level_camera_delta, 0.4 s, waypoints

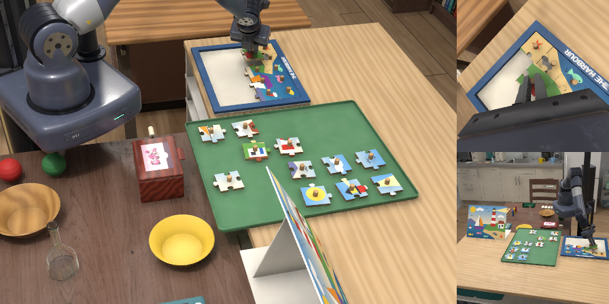R 107 952 1555, 14 86 50, 96 1 -27, 11. Base. Camera 1011, 2 66 75, 100 -3 0

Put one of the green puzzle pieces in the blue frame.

R500512499500500500489 B500500500
